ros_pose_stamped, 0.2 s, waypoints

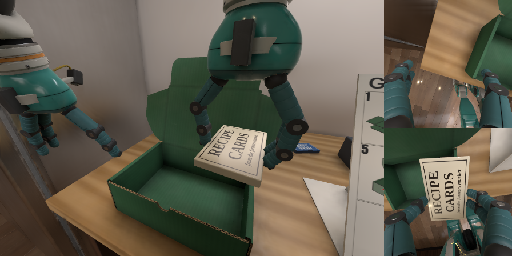R 376 -26 176, 4 -2 -100, -35 -93 0, 72, tips 0 -47 146, 12 42 146, -12 42 147. L 402 267 129, 23 0 -97, 1 -100 0, 126, tips 0 75 145, 12 -74 146, -12 -74 146. Base. Head 8 23. Camera 200 13 272, 91 13 -39, 14 -99 0
right_pose: {position: {x: 0.3762, y: -0.0258, z: 0.1757}, orientation: {x: 0.983, y: -0.180, z: 0.019, w: 0.005}}
right_gripper: {position: 0.0723}
right_thumb: {thumb_x: 0.0000, thumb_y: -0.0471, thumb_z: 0.1457}
right_index: {index_x: 0.0115, index_y: 0.0423, index_z: 0.1465}
right_middle: {middle_x: -0.0115, middle_y: 0.0422, middle_z: 0.1466}
left_pose: {position: {x: 0.4017, y: 0.2667, z: 0.1295}, orientation: {x: -0.993, y: -0.004, z: -0.117, w: 0.001}}
left_gripper: {position: 0.1261}
left_thumb: {thumb_x: 0.0000, thumb_y: 0.0750, thumb_z: 0.1455}
left_index: {index_x: 0.0115, index_y: -0.0741, index_z: 0.1464}
left_middle: {middle_x: -0.0115, middle_y: -0.0744, middle_z: 0.1463}
base: {forward: 0.0000, left: 0.0000, turn_left: 0.000}
head: {pan: 0.139, tilt: 0.401}

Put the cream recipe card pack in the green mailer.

right_pose: {position: {x: 0.3916, y: 0.0240, z: 0.1467}, orientation: {x: 0.985, y: -0.171, z: 0.021, w: 0.000}}
right_gripper: {position: 0.0575}
right_thumb: {thumb_x: 0.0000, thumb_y: -0.0277, thumb_z: 0.1437}
right_index: {index_x: 0.0115, index_y: 0.0253, index_z: 0.1444}
right_middle: {middle_x: -0.0115, middle_y: 0.0258, middle_z: 0.1451}
left_pose: {position: {x: 0.4018, y: 0.2664, z: 0.1293}, orientation: {x: -0.993, y: -0.005, z: -0.120, w: 0.003}}
left_thumb: {thumb_x: 0.0000, thumb_y: 0.0750, thumb_z: 0.1449}
left_index: {index_x: 0.0115, index_y: -0.0742, index_z: 0.1462}
left_middle: {middle_x: -0.0115, middle_y: -0.0743, middle_z: 0.1463}
base: {forward: 0.0000, left: 0.0000, turn_left: -0.001}
head: {pan: 0.137, tilt: 0.401}
